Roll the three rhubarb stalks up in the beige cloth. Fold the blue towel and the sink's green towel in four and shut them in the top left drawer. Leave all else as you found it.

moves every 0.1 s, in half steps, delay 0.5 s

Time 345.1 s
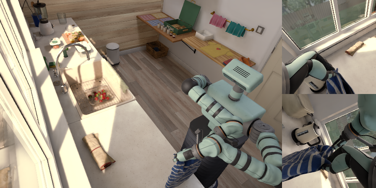C542 R582703379462590520420479443001t513529605i517542605m504543606e575658445 L552703365484590540589496545000t512471605i517461604m504461604e648675330

hold
hold
R496516511499502495500 L498516508495500497500
R491538520494502490500 L496538511488500493500
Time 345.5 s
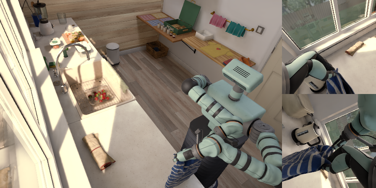C542 R582703379462590520420479443001t513529605i517542605m504543606e575658445 L552703365484590540589496545000t512471605i517461604m504461604e648675330

R486546524491502488500 L494546515486500492500
R485546526491502488500e459532515 L492548518486500492500
R486542529492502490500e460532516 L491542520488500493500
R487536530492502493500e464528518 L491536523490500494500
R487532530493500496500 L489530526490500497500
R486528531495500497500 L486528531492500498500
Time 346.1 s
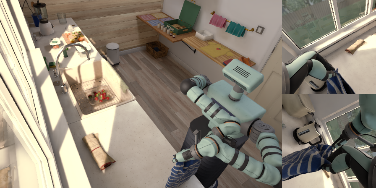C542 R581709381466593518419481445001t513529605i517542605m504543606e569662447 L552709366487593535589495545000t512471605i517461604m504461604e645677331

R485526533495500497500 L484526535495500497500
R482526534495500497500 L481526535495500497500
R481526535495502497500 L480524537495500497500
R481526535497500498500 L480524537495500497500
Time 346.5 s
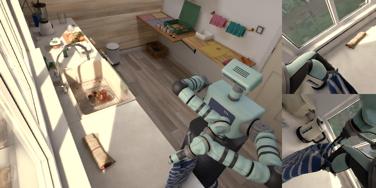C542 R577719387473596512417483447001t513529605i517542605m504543606e561667452 L550719370492596527589494546000t512471605i517461604m504461604e639678333

R482526534497500498500e469528528 L480526537495500497500
R483526532495500497500e468534530 L483526537494500499500
R485528533495500497500 L485528533494500499500
R485528533 L483528532495500497500
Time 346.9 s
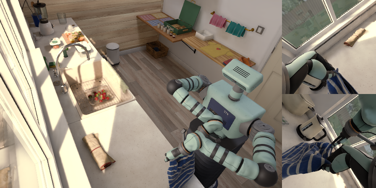C542 R574726393475597508417483447001t513529605i517542605m504543606e555670458 L546725377495597522589494546000t512471605i517461604m504461604e630680337

R486528531498500496500 L485530533495500497500
R484530530496502495500 L486530531495500497500
R483530532497502498500 L484528530495500497500
R484530530497500498500 L484528530494500499500
